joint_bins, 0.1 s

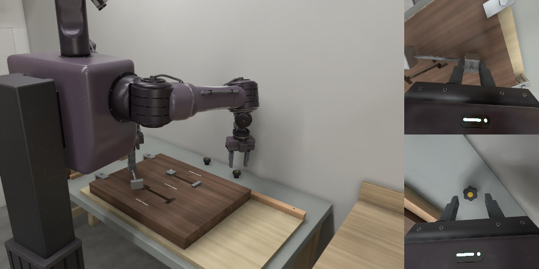R joints 86 26 -106 53 -71 8 77, 625 -232 45, 4 4 -100, 67 -75 0, 52. L joints 102 23 -111 129 -71 -2 -27, 306 62 104, 0 0 -100, 66 75 0, 29. Torso joints 789. Base. Camera -503 -683 630, 82 45 -35, 50 -87 3

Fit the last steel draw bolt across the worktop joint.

128 128 128 128 128 128 128 121 124 115 132 122 126 128 157 45 128 128 128 128
